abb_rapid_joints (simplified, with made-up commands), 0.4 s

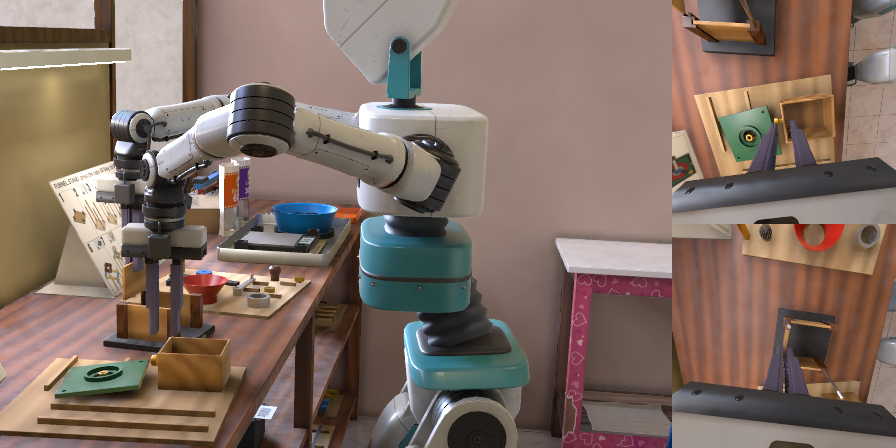R joints 101 9 -104 62 -74 85 -25, 558 -55 141, 0 0 -100, -97 25 0, 4. L joints 114 38 -123 104 -75 69 -36, 456 195 100, 0 0 -100, -100 5 0, 23. Torso joints 322. Base. Camera 180 1709 573, 0 -98 -19, -100 -1 3
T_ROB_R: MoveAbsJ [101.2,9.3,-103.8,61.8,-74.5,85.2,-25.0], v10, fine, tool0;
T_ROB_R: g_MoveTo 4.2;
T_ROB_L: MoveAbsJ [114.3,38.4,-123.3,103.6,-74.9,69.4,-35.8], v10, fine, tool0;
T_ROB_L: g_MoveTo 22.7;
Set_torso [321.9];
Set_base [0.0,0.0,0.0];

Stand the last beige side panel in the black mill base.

T_ROB_R: MoveAbsJ [100.5,9.4,-104.1,62.0,-74.9,84.4,-24.8], v30, fine, tool0;
T_ROB_R: g_MoveTo 0.2;
